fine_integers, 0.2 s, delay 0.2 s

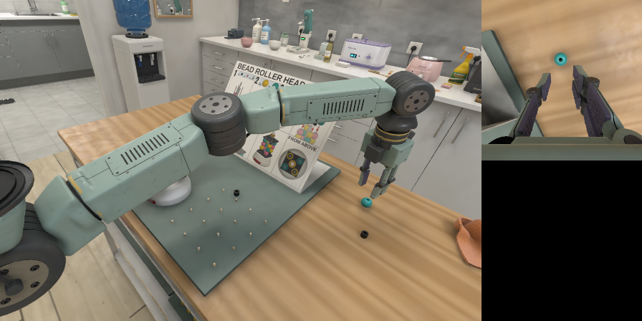R 830 -374 91, 14 -7 -99, -44 -90 0, 35. Base. Camera 241 -349 470, 69 44 -57, 57 -82 6
83037,-37392,9099,30184,-7037,2329,3496,0,0,0

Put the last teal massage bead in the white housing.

84543,-38092,6815,30215,-6624,2677,3496,-4,3,2
